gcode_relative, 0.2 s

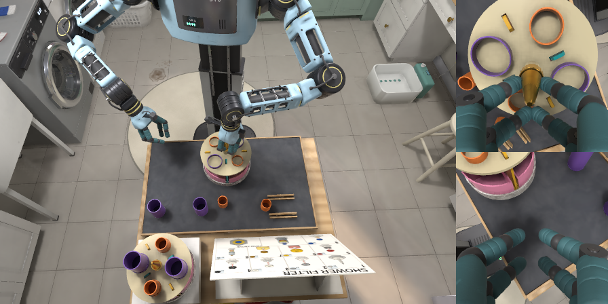R 404 -138 167, 19 49 -85, 93 -36 0, 14, tips 19 -15 131, 19 15 131, -19 15 131, -19 -15 131. L 411 121 179, 2 0 -100, -95 30 -2, 15, tips 18 15 131, 19 -17 131, -19 -5 127, -19 6 127. Base. Camera 886 197 1034, -47 -8 -88, -15 99 -1

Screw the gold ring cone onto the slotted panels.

T1 G91 G1 X0.0 Y0.0 Z0.0 A0.0 B0.0 C0.0 S13.8
T2 G91 G1 X6.1 Y-4.7 Z-0.1 A0.0 B0.1 C-23.2 S0.6
